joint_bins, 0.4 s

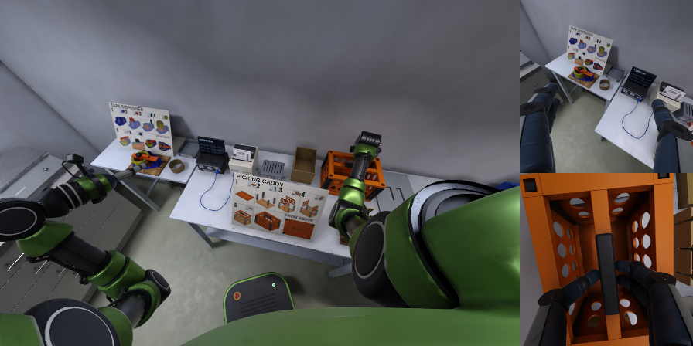R joints 40 29 78 -3 -67 163, 532 -653 174, -15 -18 -97, -88 47 5, 20, tips 0 -17 144, 12 20 146, -12 21 146. L joints 36 15 140 71 -108 86, 524 332 466, 84 0 -54, 0 -100 0, 126, tips 0 75 145, 12 -74 147, -12 -74 147. Torso joints 753. Base. Camera 104 -18 899, 57 -14 -81, -24 -97 0

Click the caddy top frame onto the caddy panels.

129 130 157 129 98 126 95 128 116 129 128 137 129 128 136 129 128 128 128 128 128 128 255 128 128 128 128 128 128 128 128 128 128 128 128 128
